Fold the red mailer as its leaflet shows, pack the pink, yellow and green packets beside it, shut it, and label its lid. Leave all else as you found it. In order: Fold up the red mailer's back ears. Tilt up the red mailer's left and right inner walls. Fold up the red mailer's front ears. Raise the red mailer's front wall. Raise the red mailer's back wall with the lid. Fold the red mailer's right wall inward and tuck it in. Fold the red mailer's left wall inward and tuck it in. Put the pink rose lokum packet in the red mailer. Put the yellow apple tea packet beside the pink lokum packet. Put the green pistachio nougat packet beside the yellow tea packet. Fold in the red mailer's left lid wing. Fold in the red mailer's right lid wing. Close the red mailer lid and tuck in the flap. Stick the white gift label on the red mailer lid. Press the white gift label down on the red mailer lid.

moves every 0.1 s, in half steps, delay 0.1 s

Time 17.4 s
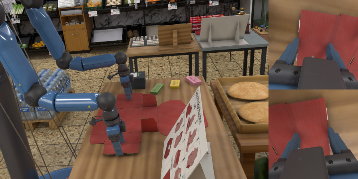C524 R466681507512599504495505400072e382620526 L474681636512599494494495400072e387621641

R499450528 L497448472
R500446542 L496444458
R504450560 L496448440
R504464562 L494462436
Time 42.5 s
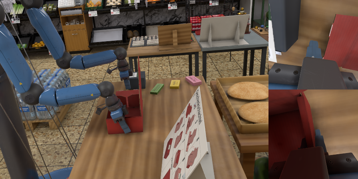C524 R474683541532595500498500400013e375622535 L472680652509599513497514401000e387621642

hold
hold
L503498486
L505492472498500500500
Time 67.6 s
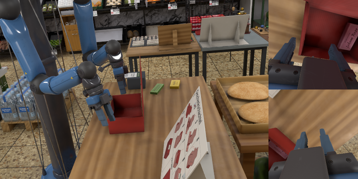C524 R458651508527594480440500420034e378621559 L469654599512599498505497400087e420625662

L510482613496434498500
L522476601495428496500
L532474587496428493500
L549478578496428491500
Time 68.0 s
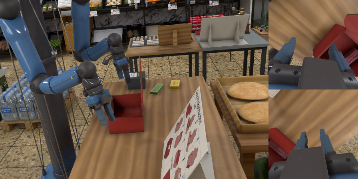C524 R458651508527594480440500420034e378621559 L471651624513599499550493414087e406622670

L567484571498428489500
L586492568499432491500
L604502566501440494500
L610510561503452498500
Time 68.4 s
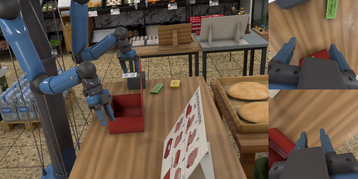C524 R458651508527594480440500420034e378621559 L484647640518598505586487451087e406623662

L613516554506464501500
L613522550506474506500
L611526548506484508500
L613526543504492507500
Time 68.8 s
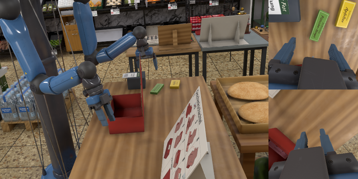C524 R458651508527594480440500420034e378621559 L511651654512598513597491479087e434624655

L615528536504498502500
L615534532503504498500
L608546529503506498500
L579572524502504506500
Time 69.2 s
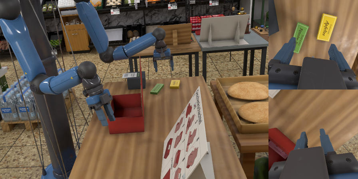C524 R458651508527594480440500420034e378621559 L535659662510598515598494479087e454620655

L545586521499502513500
L519558511498502508500
L507518503
hold
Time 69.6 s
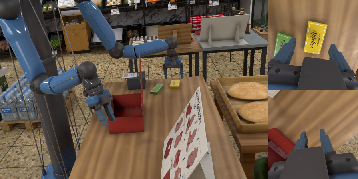C524 R458651508527594480440500420034e378621559 L543673666503599515598500478087e461617656

hold
hold
hold
L503502501
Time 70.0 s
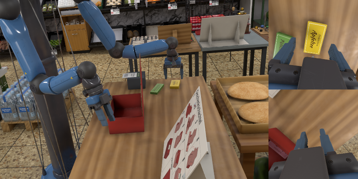C524 R458651508527594480440500420034e378621559 L543673665504599515598500478087e461617656

L503502501
L502500499
hold
hold
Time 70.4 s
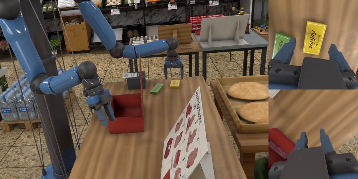C524 R458651508527594480440500420034e378621559 L544673665504599515598500478087e462617656

hold
L503528505
L504554509503500501480
L502552506
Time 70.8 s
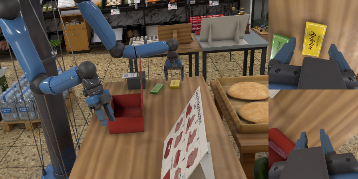C524 R458651508527594480440500420034e378621559 L544679666503599516598500478087e462616656

L501538502
L500520500
hold
hold
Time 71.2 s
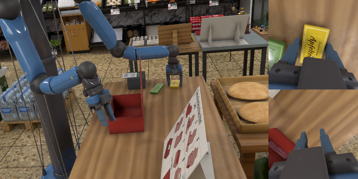C524 R458651508527594480440500420034e378621559 L544684667503599516598500478067e463616656

L498500501498500501485
hold
L500500500500500500500
hold
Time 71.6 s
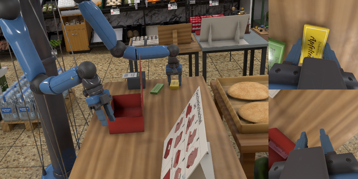C524 R458651508527594480440500420034e378621559 L544684667503599515598500478054e463616657

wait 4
L497500499
hold
hold
hold
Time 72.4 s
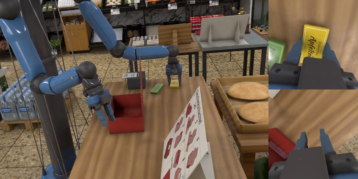C524 R458651508527594480440500420034e378621559 L544684667503599516598500478054e463616656

L500470500
L494440502499502498500
L466426511504508495500
L431424519509516492500
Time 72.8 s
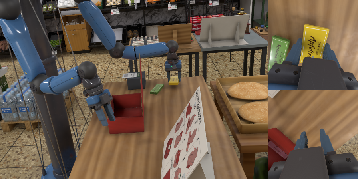C524 R458651508527594480440500420034e378621559 L541674667505599516597499475054e458618656

L409426508513530494500
R497498499 L400432490518542498500
L396444473519548504500
L394454463518548509500
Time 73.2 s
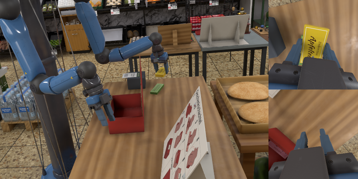C524 R458651508527594480440500420034e378621559 L523660667513596524588499453054e441623656

L392460457517548515500
L393464451516548516500
L401462441516556509500
L409460431516564502500
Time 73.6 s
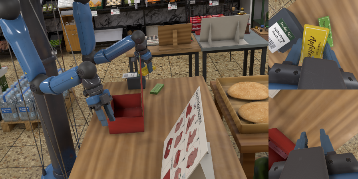C524 R458651508527594480440500420034e378621559 L500652656515594530564514425054e421625656

L416464424515568497500
L421472421512568497500
L428480413508564494500
L436488408506560494500
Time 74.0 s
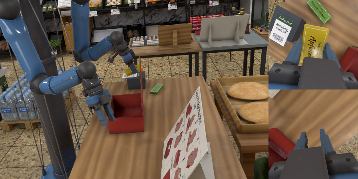C524 R458651508527594480440500420034e378621559 L482644639533590528521522405054e407623668

L448500397504554495500
L461510384502544496500
L477520376497530499500
L492526373493514504500
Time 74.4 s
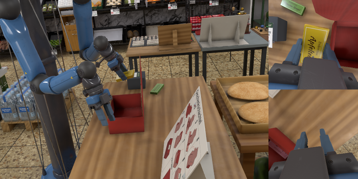C524 R458651508527594480440500420034e378621559 L472645616545588517486525404054e414622675

L502532374488500515500
L507536373484490523500
L508538375478480532500
L506538376472472538500
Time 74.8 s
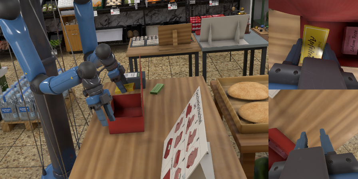C524 R458651508527594480440500420034e378621559 L473652589533594509486514402054e424625656

L503526407477476530500
L501508458488488515500
L499500491
hold
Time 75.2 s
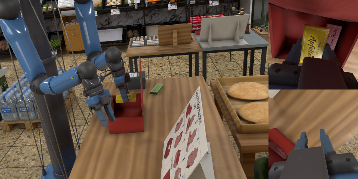C524 R458651507527594480440500420034e378621559 L474656573516599500499501400054e431623641

hold
hold
L513524498
L521550498
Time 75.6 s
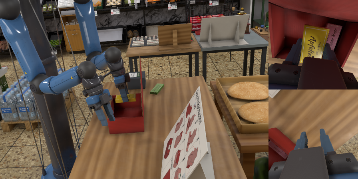C524 R458651508527594480440500420034e378621559 L474657573516599500499500400054e431624642

L514574500
L506588501
L498588501
L498574501
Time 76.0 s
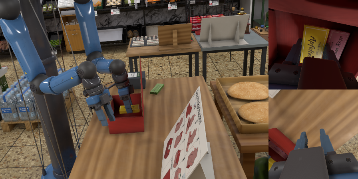C524 R458651508527594480440500420034e378621559 L476677573515599500499500400054e430624644

L500548500
L500524500500500500505
hold
hold
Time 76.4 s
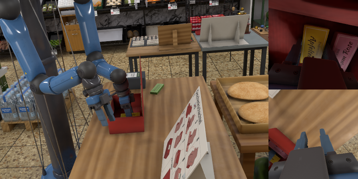C524 R458651508527594480440500420034e378621559 L476683573516599500499501400054e430624644

hold
L500500500
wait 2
L500472500
L500442500497500499500
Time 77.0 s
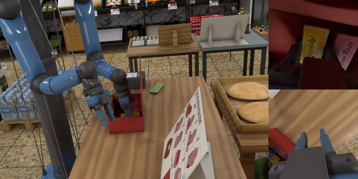C524 R458651508527594480440500420034e378621559 L476683573515599500499501400059e430624644

L500428500
L498424501
L500420500
L500422507500498500500
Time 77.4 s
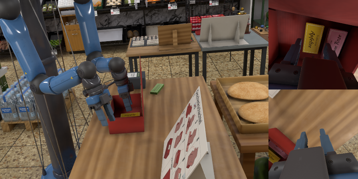C524 R458651508527594480440500420034e378621559 L476667573516599499499499400059e430624644

L496436541497484495500
L493456579490468492517
L492482604486454497500
L492506611482446502500
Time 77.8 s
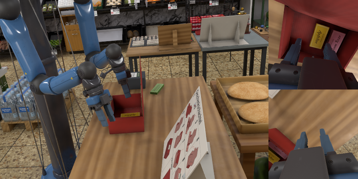C524 R458651507527594480440500420034e378621559 L475655585520598496515493401059e427625649

L487520610474448505500
L484522606470454506500
L495522604475460502500
L509524604486464497500
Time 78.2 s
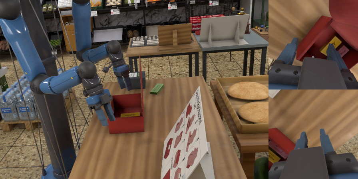C524 R458651508527594480440500420034e378621559 L472658609519597484551477417076e410623671

L524536602500462500500
L537548598509460506500
L549554595515458512500
L557556589519458514500
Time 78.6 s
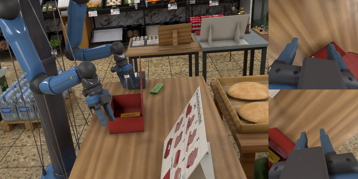C524 R458651508527594480440500420034e378621559 L479668634520598492576480438076e394619668

L567550583520462516500
L576538574517466515500
L590520563515476512500
L600504549513484508500
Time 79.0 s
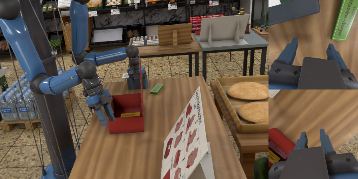C524 R458651508527594480440500420034e378621559 L495677650509599508591495458076e411624658

L608486532511494505500
L604476519508502502500
L565482507507502500500
L521492503
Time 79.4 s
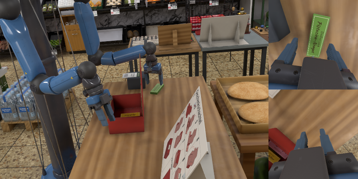C524 R458651508527594480440500420034e378621559 L515674655506599514592500460076e432625655

hold
L497498499
hold
hold
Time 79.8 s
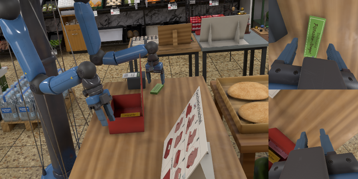C524 R458651508527594480440500420034e378621559 L515674655506599514592500460076e433625655

L503530501
L504554502500502500480
L502550503
L501532502
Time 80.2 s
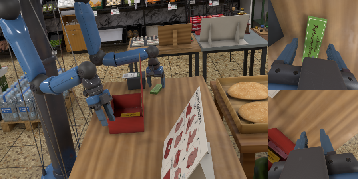C524 R458651508527594480440500420034e378621559 L516682656506599514591500459076e433625655

L500516500
hold
hold
L498498501500500500486
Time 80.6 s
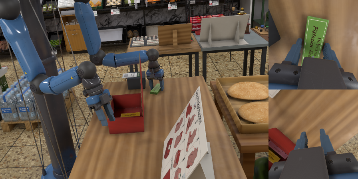C524 R458651508527594480440500420034e378621559 L516684656506599514591500459056e433625655

hold
L500500500
hold
L500500500500500500497
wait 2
L500470500
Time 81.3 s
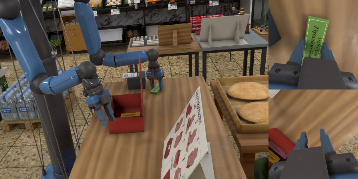C524 R458651508527594480440500420034e378621559 L516684656506599514591500459044e432625655

L498438501498498497500
L494410506499496484500
L483392511498492475500
L449398510498488487500
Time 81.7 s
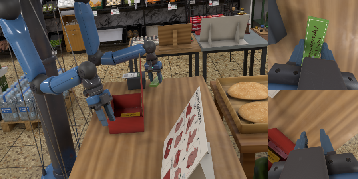C524 R458651508527594480440500420034e378621559 L514666657516598513592490462044e427625656

L419418501498488504500
L414434476499496506500
L421444447499508498500
L424460426499522496500
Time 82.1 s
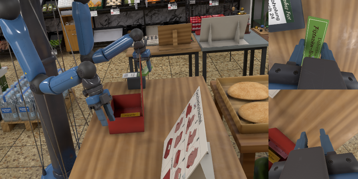C524 R458651508527594480440500420034e378621559 L499652653516598513593490466044e418625657

L422474412501534494500
L419486407503546498500
L419494407503556501500
L419500407502564503500
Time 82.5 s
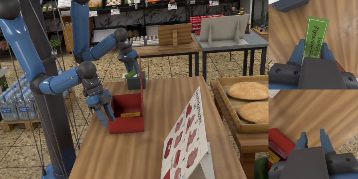C524 R458651508527594480440500420034e378621559 L482646634522597509579488440044e407623664

L422508405502570506500
L430516402503572508500
L440522398504572509500
L461530391507570510500
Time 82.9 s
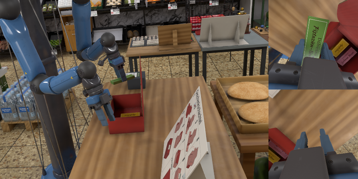C524 R458651508527594480440500420034e378621559 L466648613521598500539492408044e410622673

L492536390508562509500
L537532408507544507500
L570524432506524501500
L555512463502510499500
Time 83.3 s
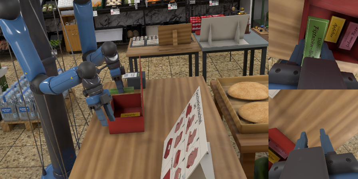C524 R458651508527594480440500420034e378621559 L469655593515599499502499400044e421625660

L519504489500504500500
hold
L498498501
L500498500
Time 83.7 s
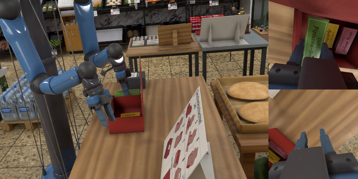C524 R458651508527594480440500420034e378621559 L474656590516599499499500400044e425625654

hold
hold
L502500499
hold
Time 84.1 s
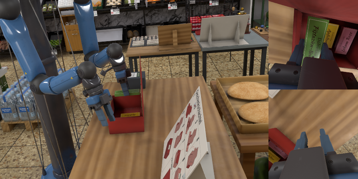C524 R458651508527594480440500420034e378621559 L474656590516599499499500400044e425625654

hold
hold
L500522500
L498548501
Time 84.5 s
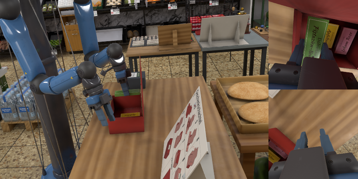C524 R458651508527594480440500420034e378621559 L474657590516599499499499400044e425625654

L498574501
L498588501
L500586500
L500574500
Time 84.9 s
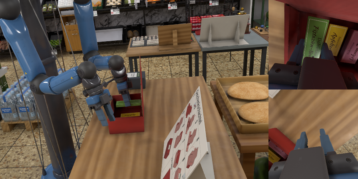C524 R458651508527594480440500420034e378621559 L474674590516599500499500400044e423625657

L500550500
L500524500500500500505
hold
L498500501
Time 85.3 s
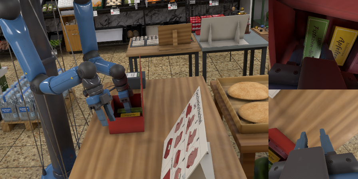C524 R458651508527594480440500420034e378621559 L474684590516599500499500400044e423625658

hold
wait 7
L498500501
hold
hold
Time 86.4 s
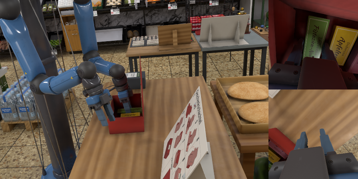C524 R458651508527594480440500420034e378621559 L474684590516599500499500400049e422625658

L500498500
R502502499501496502500 L500494500
R515512490509470503500 L500472500
R528522481518444505516 L500446500
R531520475520432501500 L502430499
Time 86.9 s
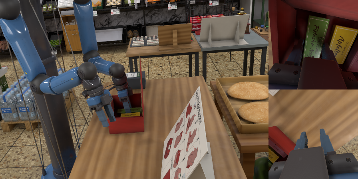C524 R460653506528595489453503412034e382619554 L474679590516599500499500400049e423625658

R529512471518430495500 L502424499
R522502468517430486500 L500422500
R519492468517432479500 L501422497499500498500
R514482467516434473500 L511418483493502493500
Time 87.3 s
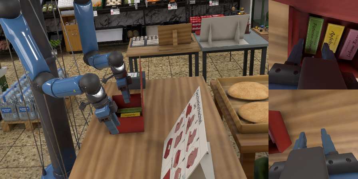C524 R466655501531594515498516401047e388614544 L474665590516599499499500400049e424625656

R512474463513436465500 L518422473487502492500
R508466458510442457500 L513452479491502494500
R504462456509446453500
R498464453505452446500 L502500499
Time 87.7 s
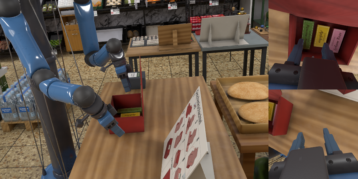C524 R469649491541579544554518418050e394602525 L477649586521598493497493400049e426625652

R494470456501460447500 L500500500
R494482473499478467500
hold
R501500502
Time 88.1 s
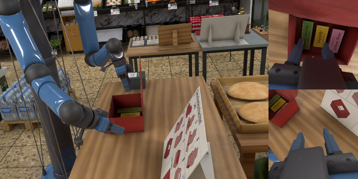C524 R468644484551564557574500433050e394595516 L477649585521598493497493400049e426625652

R501500502500500500500
hold
R500500500
hold
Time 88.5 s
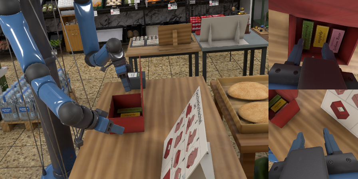C524 R468644484551564557574500433050e394595516 L477649586521598493497493400049e426625652

hold
R498500501
hold
hold
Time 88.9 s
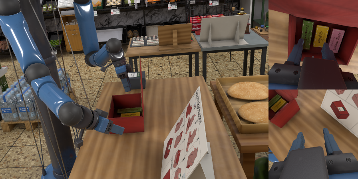C524 R468644484551564557574500433050e394595516 L477649586521598493497493400049e426625652

hold
B499498502
B498493508
B496487517
B494480526
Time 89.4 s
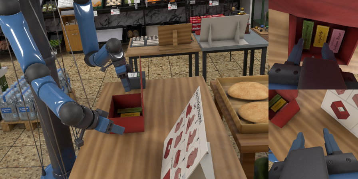C524 R469644485550564558575500434050e394595515 L476649586521598493499493400049e423625651

R496500498 B492474535
B491468542
B490463549
B489459554
